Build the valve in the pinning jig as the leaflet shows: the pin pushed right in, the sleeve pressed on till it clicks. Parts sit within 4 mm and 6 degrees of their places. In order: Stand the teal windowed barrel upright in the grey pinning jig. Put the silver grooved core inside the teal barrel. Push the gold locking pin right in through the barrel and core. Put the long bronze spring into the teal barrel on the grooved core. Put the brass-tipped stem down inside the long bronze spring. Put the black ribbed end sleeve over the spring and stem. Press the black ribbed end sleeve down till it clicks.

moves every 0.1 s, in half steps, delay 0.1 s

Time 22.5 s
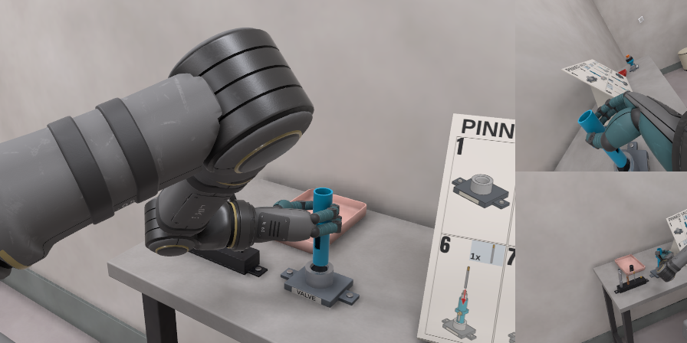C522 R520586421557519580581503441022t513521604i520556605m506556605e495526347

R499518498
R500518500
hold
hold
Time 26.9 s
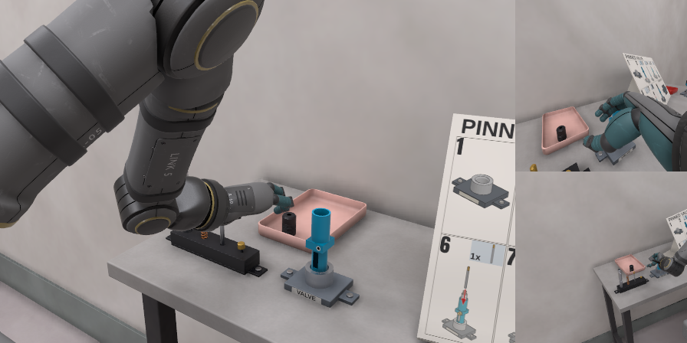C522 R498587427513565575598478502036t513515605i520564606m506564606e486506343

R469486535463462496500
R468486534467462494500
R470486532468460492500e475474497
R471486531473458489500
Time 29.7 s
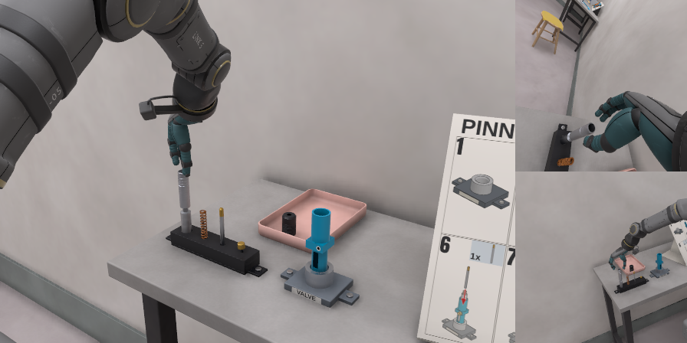C522 R467583456500600500466500594036t513515605i520564606m506564606e468503361

R499520498500498500500
hold
hold
hold
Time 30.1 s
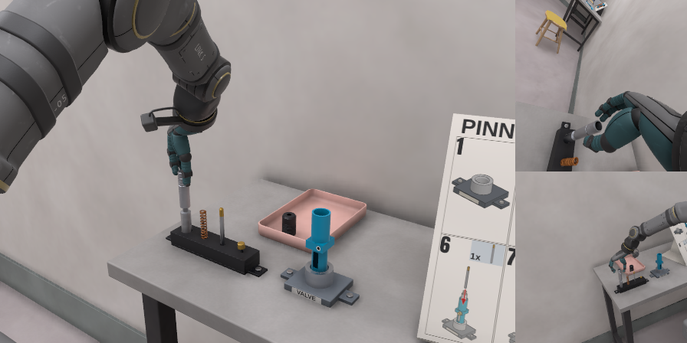C522 R467586456500600500464500593036t513515605i520564606m506564606e469505363

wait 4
R503498500
hold
hold
hold
Rt499504500i500496500m499496500
Rt499506500i500494500m499494500
Rt500506500i500494500m500494500
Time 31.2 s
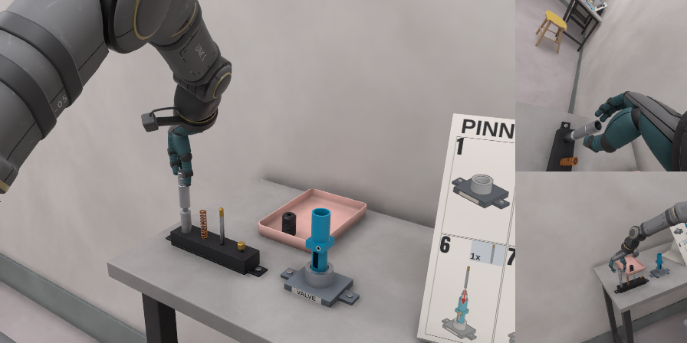C522 R467586456500600500464500593034t513516605i520563606m506563606e469506363

Rt500506500i500494500m500494500
Rt500506500i500494500m500494500
Rt500505500i500494500m500494500
Rt500506500i500493500m500494500
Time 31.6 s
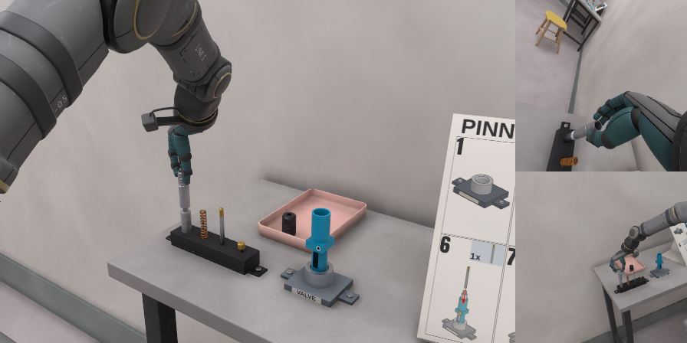C522 R467586456500600500464500593019t513523605i520555606m505555606e469506363

Rt500506499i500493499m500494499
Rt500501499i500499499m500494499
Rt500505499i500496499m500499499
Rt501510498i499495499m500498499
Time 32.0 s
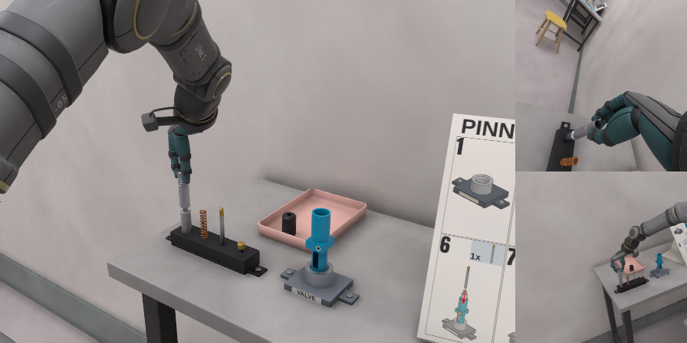C522 R467586456500600500464500593012t512525605i520551606m505549606e469506363

Rt501509498m500499499
hold
Rm500498499
hold
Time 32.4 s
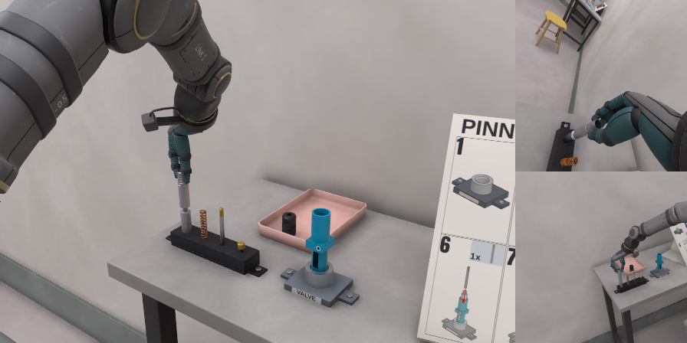C522 R467586456500600500464500593011t512527605i520551606m505549605e469506363

hold
R502482499
R502464499
R502438499
R503418497
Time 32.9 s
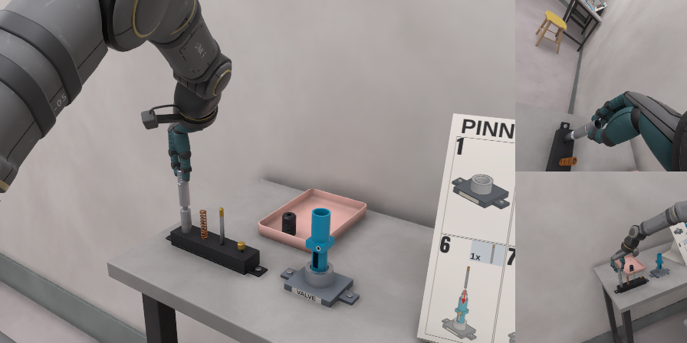C522 R467584456500600500464500593011t512527605i520551606m506549605e468505362

R511402491
R523394484t502508498i499494498
R545394469i499493498m500497499
R566400457t502509498
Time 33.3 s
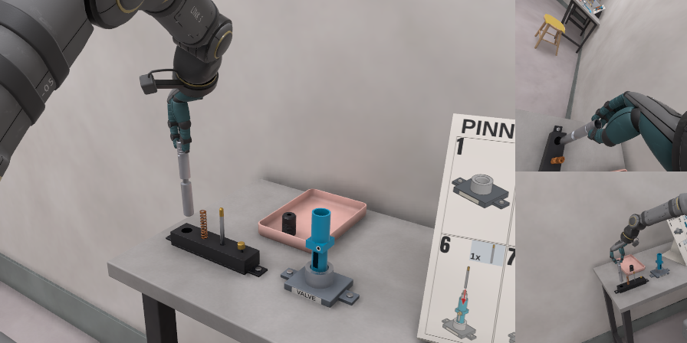C522 R468571455500600500464500593011t512527605i520551606m506549605e466500359

R585416446
R599432438
R610452432
R614462428
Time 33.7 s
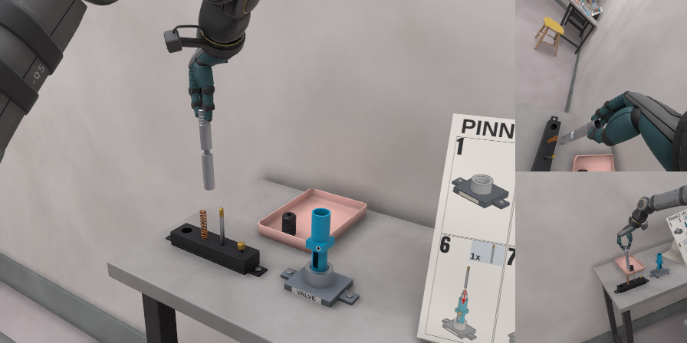C522 R480556448500600500464500593010t513527605i521551606m506549605e468495352

R616470427
R616472427
R615474425
R616476427
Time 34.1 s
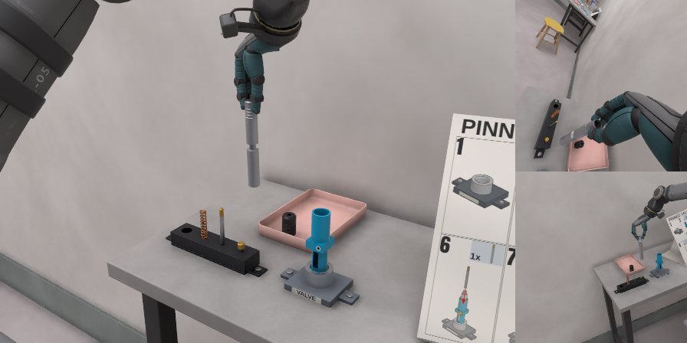C522 R498551437500600500464500593010t513527605i521551606m506549605e473494345

R608486430
R596500438
R566518457
R538528477
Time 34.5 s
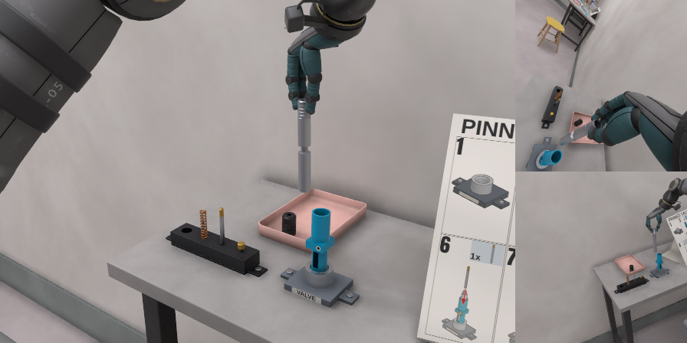C522 R516548426500600500464500593010t513527605i521551606m506549605e478497342

R514524491
R503514497
hold
hold
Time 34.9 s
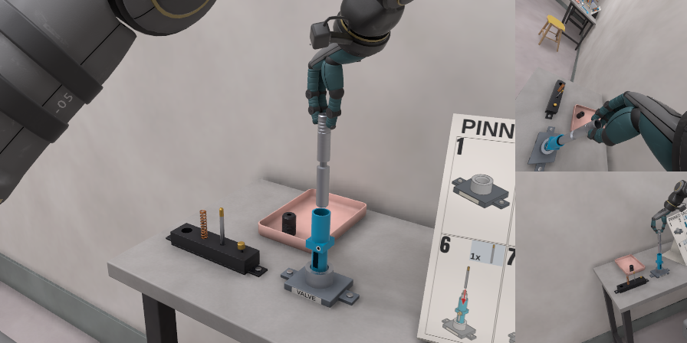C522 R520552423500600500464500593010t513527605i521551606m506549605e481499341

hold
hold
hold
hold
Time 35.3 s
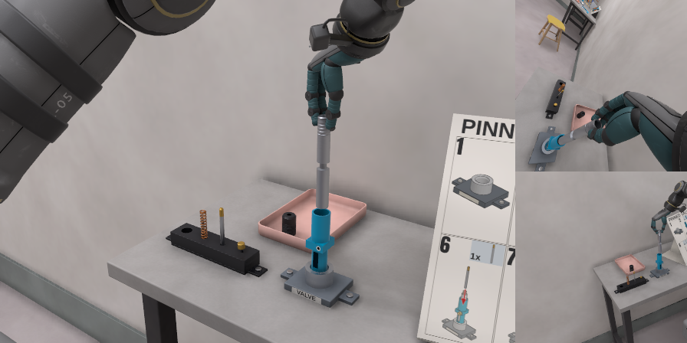C522 R520553423500600500464500593010t513527605i521551606m506549605e481499341

Rt503509497i498492497
hold
hold
R503504500503500503500
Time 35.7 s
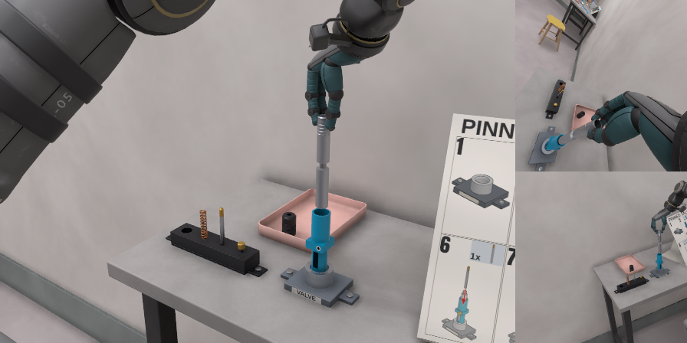C522 R520553423500600500464500593010t513526605i521550606m506548605e481499341

R503510500503500507500
R504514499
R502516499t501510498i498493498m500499500
R502516499501500502500
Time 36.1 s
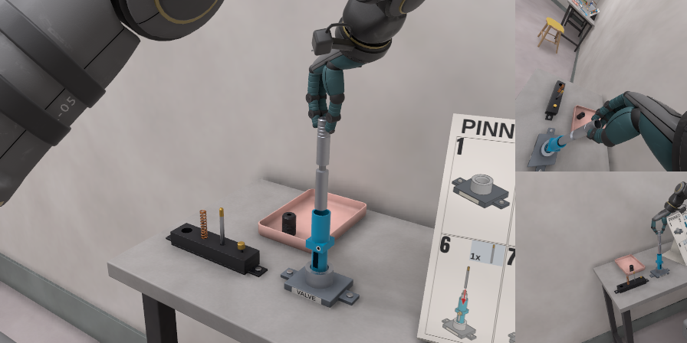C522 R521554423497600501464498593010t514526605i521550606m506548605e482500341

R499516498
hold
hold
R502500499
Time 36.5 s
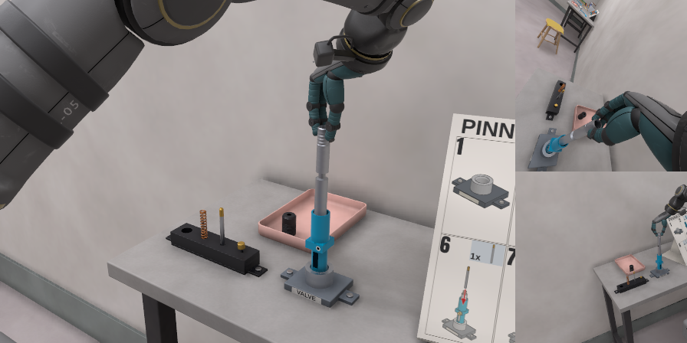C522 R520557423497600502464497593011t513527605i520551606m506549606e482500341

hold
hold
hold
hold
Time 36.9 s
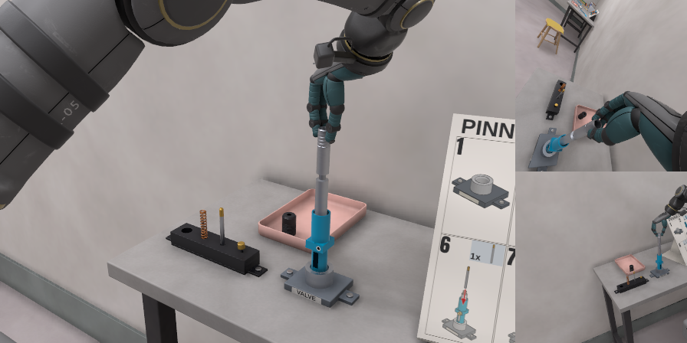C522 R521557423497600502464497593011t513527605i520551606m506549606e483500341

hold
hold
R500514500
R500530500
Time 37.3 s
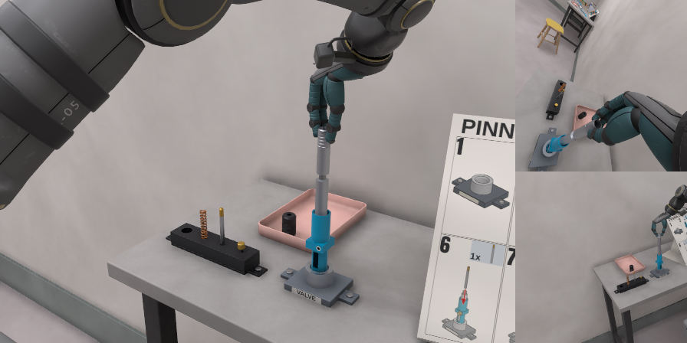C522 R521557423497600502464497593011t513527605i520551606m506549606e483500341

R500552500
R500566500502500499500
R499574498e511514507
R499578498t500509497
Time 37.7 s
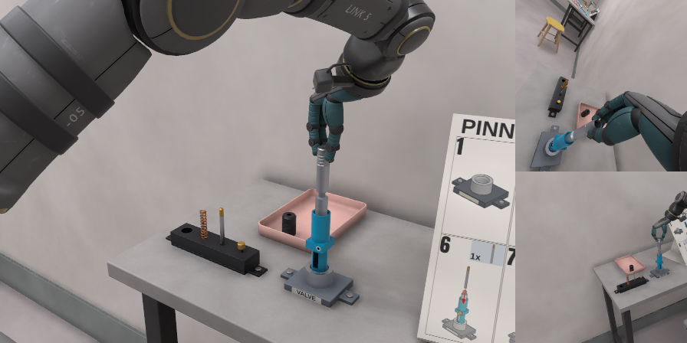C522 R521565423497600502464497593011t513527605i520551606m506549606e484502341

R499580498
R500578500
R502566499
R502550499
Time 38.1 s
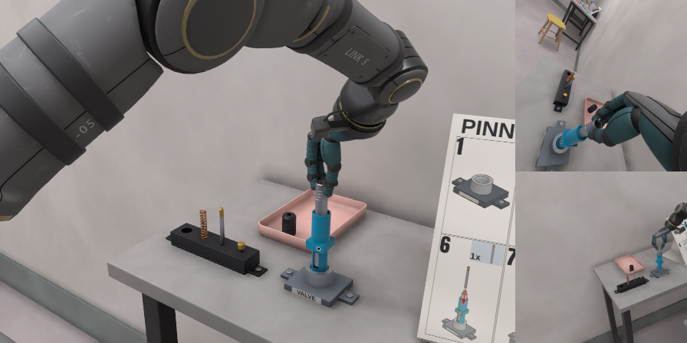C522 R520578423497600502464497593010t512527605i520551606m506549606e486505342

R499530498
hold
hold
hold
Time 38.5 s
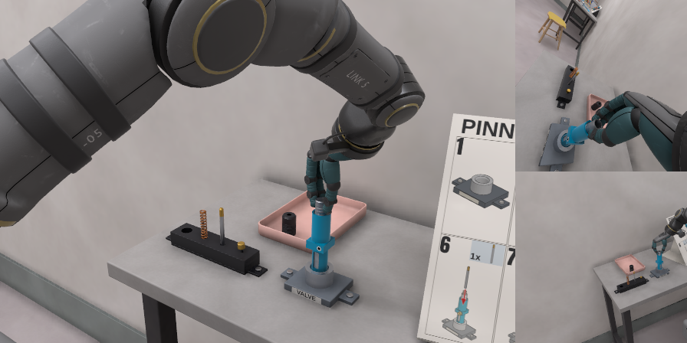C522 R520583422497600502464497593010t512527605i520551606m506549606e488507342

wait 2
Rt502507498i499494498
R502498499t501502500i500498500m500499500
Rt500499500i500501500m500501500
R503496500t500499500i500501500m500502500
R500496500t500499500i499502500m500502500
R500492500t500498500i499503500m500503500
R500480500t500495500i500506500m500507500
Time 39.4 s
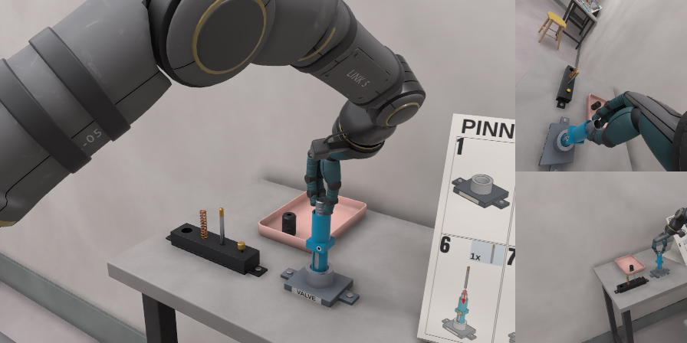C522 R521583422497600502464497593014t512525605i520553607m506551606e488507342

R494472502t500493499i500507499m500508499
R467490516500506500500t500496499i500505499
R435518534499512498500i500502499
R410550547499520498500t501500500
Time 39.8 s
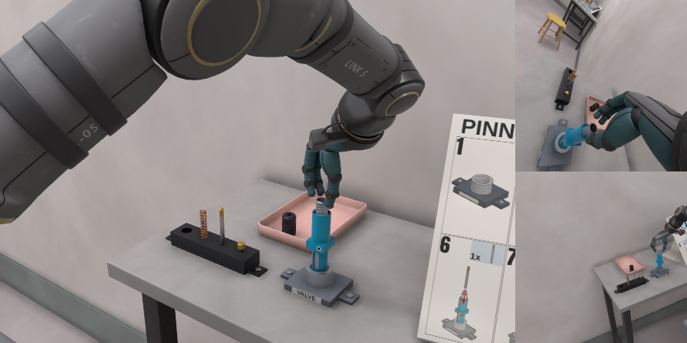C522 R519580423497600502465497594027t512519604i520559606m506558605e486505342

R398570555499522498500
R393582556497524497500
R395586554497522497500t500501500
R408584546497520497500
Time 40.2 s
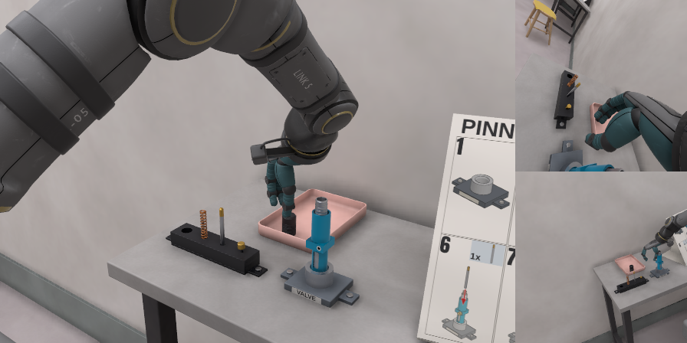C522 R504590431498600501475498597028t513519604i520559605m506559605e482503347

R430582534499514498500
R458574521
R480564511500504500500
R494542502
